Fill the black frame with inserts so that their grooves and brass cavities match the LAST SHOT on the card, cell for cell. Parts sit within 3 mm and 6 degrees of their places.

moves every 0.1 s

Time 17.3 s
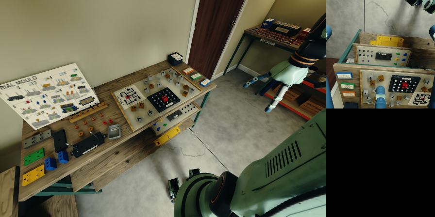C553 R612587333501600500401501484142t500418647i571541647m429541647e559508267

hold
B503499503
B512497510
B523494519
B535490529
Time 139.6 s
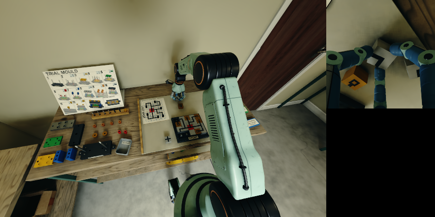C553 R530660396500600500588500548031t500479646i522511646m478511646e540551324

Ri486496495m514495495
Rm514496495
Ri486497495
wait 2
R500496500
R500490500
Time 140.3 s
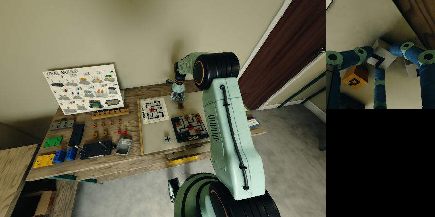C553 R530659396500600500588500548031t500479645i522511646m477512647e540551324

R500483499500499500500
R500477497500497500500
R499476488500491500500
R498478477500483500500t500504499i486497495m515497495
R497484465500475500500
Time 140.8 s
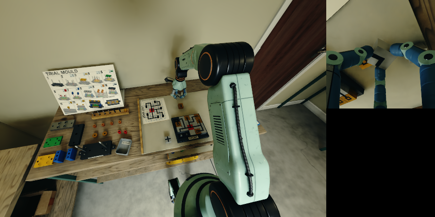C553 R529649391500600500580500560031t500479646i522511646m477512647e540542317

R497491457500470500500
R496496452500468500500i485498495
R496499451499467500500
R496501451499467500500m515496494
R496503451499467500500
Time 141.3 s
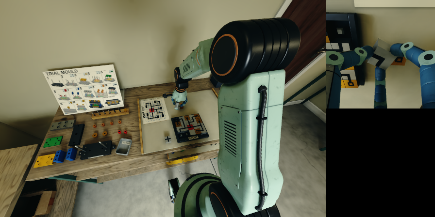C553 R527647363500600501526499596031t500480646i522512647m477512647e540526302

R496504453500468500500
R497505457500469500500t500503498
R498505468499476500500t500503499m516497494
R499504481499485500500t500502499
R499502490499492500500
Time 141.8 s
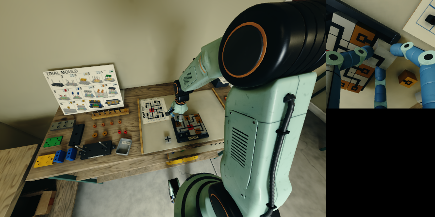C553 R525649346500600501483499599031t500479646i522512647m477513647e540520293

hold
hold
hold
R500505501500500500500
R500510501
R500512500
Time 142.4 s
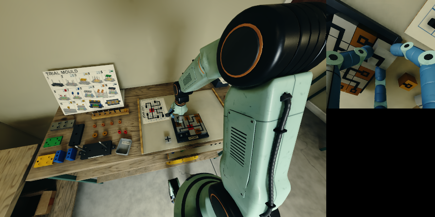C553 R525651346500600500482500598031t500479646i522512647m477513647e539520294

R501510499501499500500t500502499i489497496m512497496
R501506499t500501500i496499499m504499499
R501503499t500499500i501501500m499501500
R500502500t500497500i502502500m497502500
Rt500495500i504503500m496503500
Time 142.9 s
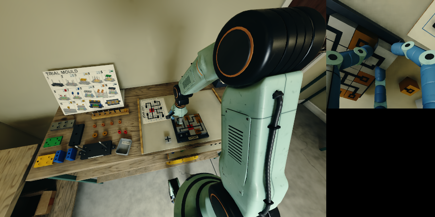C553 R526655345500600501481499598035t500478646i524513647m476513647e539522296

Rt500488500i509506499m491506499
Rt500489501i507504500m490506500
R500500500i504502500
Rt500503500i496498500m503499500
R500497500t500505500m504498500
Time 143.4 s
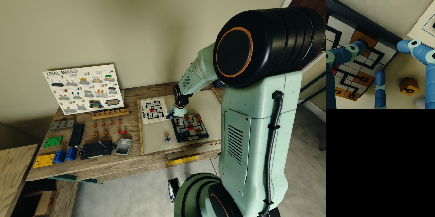C553 R525655345500600501481499598054t500467647i530517647m467519647e539522296

R500493500t500505500i495498500
R501488503i496498500m504497500
R502486507t500494500i503502500m499500500
R505489517500501500500m498501500
R509495530500502500500
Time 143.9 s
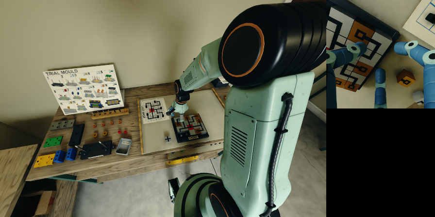C553 R527649349500600501482499598050t500467647i528516647m471517647e540520295

R512501541499502500500
R514505548499502500500
R514509548500502500500
R513512544500502500500
R510512533
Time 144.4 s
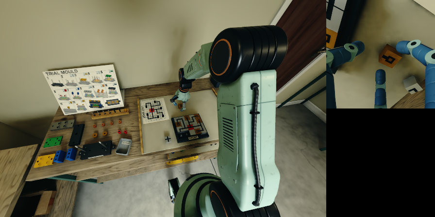C553 R534652372500600499485501599054t500465647i530517647m469517647e542532309

R507509521501501500500
R503505510
hold
hold
hold
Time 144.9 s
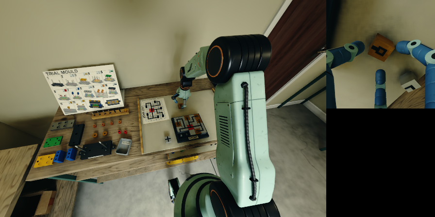C553 R536655378500600500486500599054t500465647i530517647m469517647e543536313

R500504500
R500509501500501500500t500506500i495497500m505497500
R500512501t500512500i490494500m511494500
R500512500t500512500i490494500
R500509500t500512500i489494500m511494500
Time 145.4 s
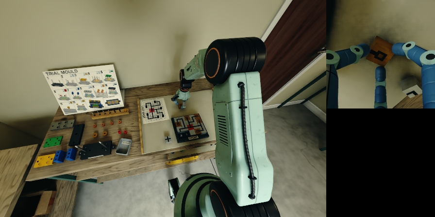C553 R536659379500600500487500599036t500475647i524513647m477513647e543538315

R500505500t500507500i498500499m502499499
Rt500503498i492497496m508497496
Rt500506496i486494493m514494493
Rt500509494i482491491m518491491
Rt500509496
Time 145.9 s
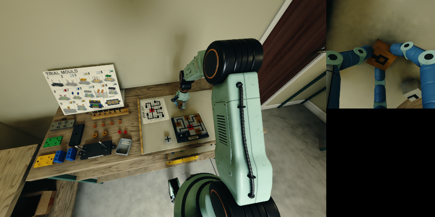C553 R536661379500600500487500599031t500479645i522512646m478511646e543539316

Ri483493493m517493493
Rt500508497
Rm518494493
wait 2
R500494500
R500489500
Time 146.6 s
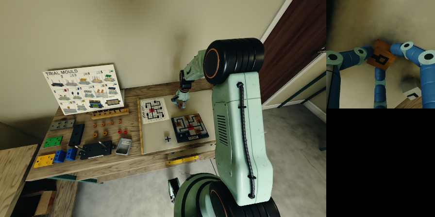C553 R536660379500600500487500599031t500479645i522512646m478512646e543538315

R500482498500501500500i482494493m518494493
R500476495500504500500
R500474487500511500500
R501478477499519500500
R502486466499526500500
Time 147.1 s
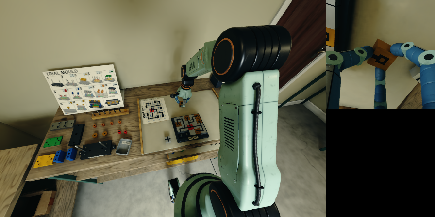C553 R536648371500600500509500600031t500479645i522512646m478512647e544530307

R502493459500531500500t500507497i481494492m519495492
R502497455500533500500
R502498454499534500500
R502499454499534500500
R503500455499533500500
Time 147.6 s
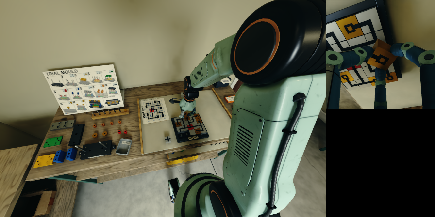C553 R537647349499600500560500580031t500480645i522512646m478513647e545519293

R503501455499533500500t500506497i482495492m518495492
R502502455500533500500
R502504458500532500500
R502505462499530500500
R502504472499523500500t500506498i481495493
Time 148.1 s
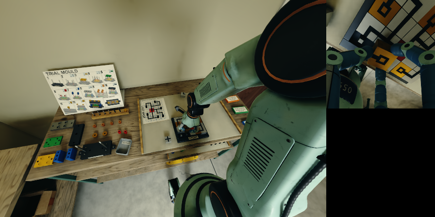C553 R538649324499600501596500528031t500480645i523512646m478513646e546512281

R501503483499514500500
R500501493500507500500
R500500498t500505498i481495492
hold
hold
R500504500500500499500
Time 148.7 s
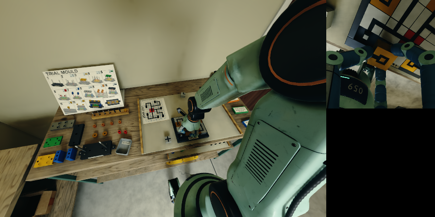C553 R538650321499600501598501518031t500480645i523513647m478513646e546512279

R500509500500501498500
R500510500i481496492
R500509501t500503499i486495495m514496495
R500506500501500500500t500501500i495499499m505499499
R500502500t500499500i501500500m499501500
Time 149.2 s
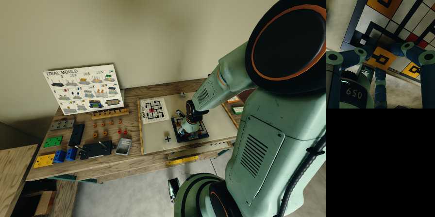C553 R538655321501600501598499518032t500479646i523513647m478513647e544514284

R500500500t500497500i503502500m497502500
Rt500495500i504503500m496502500
Rt500488501i507505500m493504500
hold
hold
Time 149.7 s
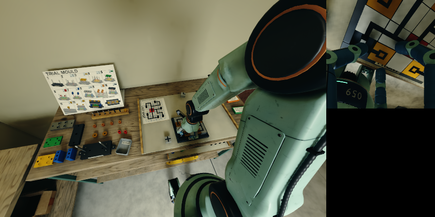C553 R538655322501600502598499518050t500468647i529517647m471517647e544514284

Rt500497500
Rt500505500i495497500m505497500
R500496500
R500491501t500505500m505497500
R500488503t500503500i496498499m504498499
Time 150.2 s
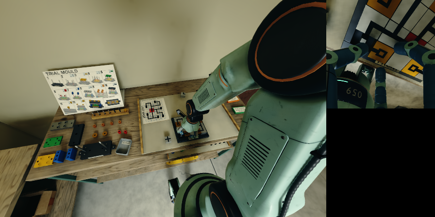C553 R538653322501600502598499518043t500471647i526515647m474515647e545513282

R500487508500501500500t500504499i494497498m506497498
R501490520500503500500t500501499i497498498m503499498
R502495531500505500500t500495500i503502500m497502500
R502499541499506500500t500491501i508504501m492505501
R502500546499506500500i508504501m492504501
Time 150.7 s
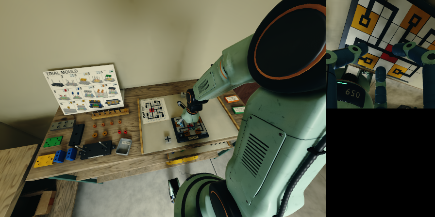C553 R539649334501600501599499511044t500469646i526515646m475515646e545515286

R502500549500506500500t500496500
R503500549501506500500
R503500549501506500500
R503500549500506500500
R502501549500506501500
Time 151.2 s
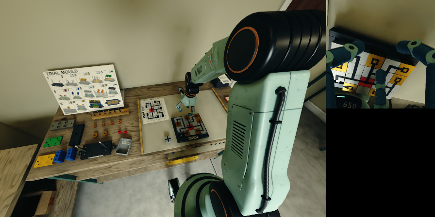C553 R541649361501600500600499500053t500465646i530517646m470517646e545524301

R502501548501506501500
R503500549501506500500
R503501549501506500500
R502504548500506500500
R502506547500506500500
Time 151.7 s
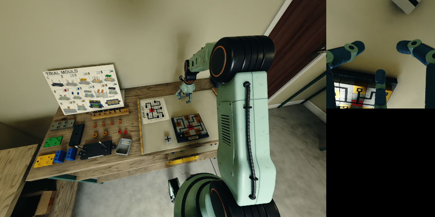C553 R542649387500600499599500488054t500465646i531517646m470517646e546539316

R502510546501506500500
R502512541501505500500
R502510530501504500500
R501508519
R500504508501501500500
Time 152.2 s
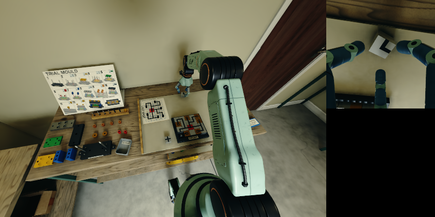C553 R543654406500600499598500480054t500465646i531517646m470517646e547556327

R500501502
hold
hold
R501504500
R502508500t500506500i495498500m505497500
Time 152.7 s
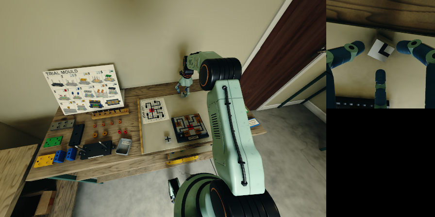C553 R544656407500600500598500480053t500465646i530517646m470517646e547557328

R501511500t500512500i490495500m510494500
R500511500t500512500i490495500m510494500
R500508500t500512500i490494500m510494500
R500504500t500507500i499500500m501500500
R500503500t500502498i495498497m506498497
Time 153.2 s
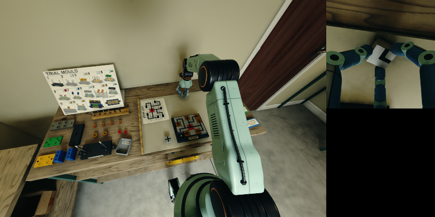C553 R544660407500600500598500480034t500479647i524513647m477513648e547559329

Rt500504497i490496495m511496495
Rt500505496i487494494m514494494
Rm513495495
Rt500505498
Rm512496495
